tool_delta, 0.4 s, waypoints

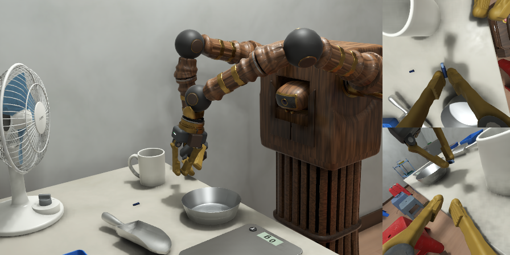R -14 533 1383, -2 23 -97, -74 65 17, 14. L -48 494 1266, -27 96 0, 87 24 44, 6. Camera 567, -1 28 96, 100 4 0

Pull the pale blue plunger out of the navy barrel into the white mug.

R500500500500500500500 L528542486542529528496
